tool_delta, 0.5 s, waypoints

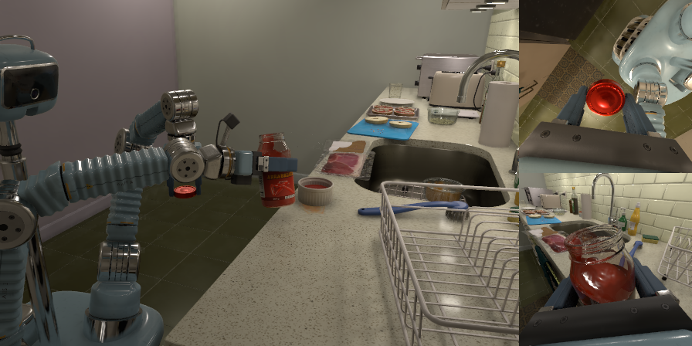R 50 280 849, 89 17 42, 45 -25 -86, 79. L -194 396 982, 0 100 -1, -99 0 -17, 59. Camera 1315, 0 33 94, 100 -1 0

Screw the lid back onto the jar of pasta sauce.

R454475412528503522490 L500500500500500500490
